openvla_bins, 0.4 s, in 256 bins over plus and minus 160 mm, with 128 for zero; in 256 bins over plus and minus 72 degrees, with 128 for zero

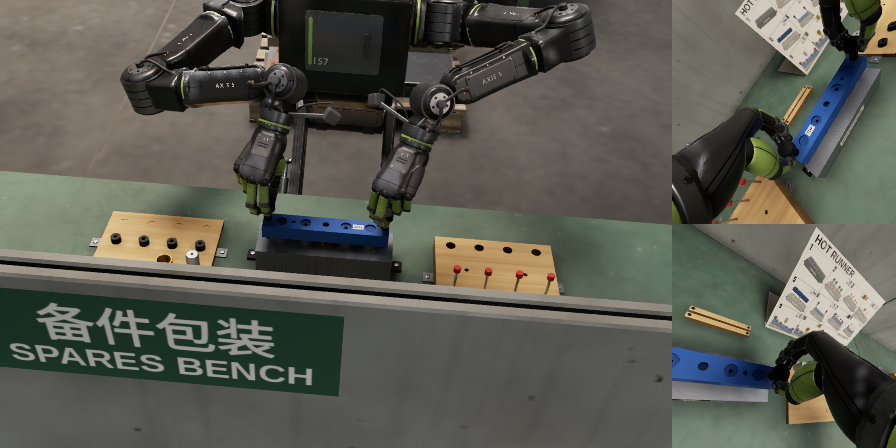R -127 -38 1400, -4 74 68, -41 61 -68, 20, tips 14 29 124, 24 64 125, 6 64 125, -10 41 57, -22 41 52. L 93 -19 1394, -3 73 68, 54 -56 63, 20, tips 15 -29 124, 24 -64 126, 5 -64 125, -10 -43 56, -22 -42 51. Base. Camera 1869, 4 -73 -68

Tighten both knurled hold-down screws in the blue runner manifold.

128 128 128 125 171 167 12 129 129 127 128 128 128 128 128 128 127 129 127 128 128 128 128 128 127 125 170 167 15 128 128 128 128 128 128 128 128 128 128 128 128 128 128 128 128 128 128
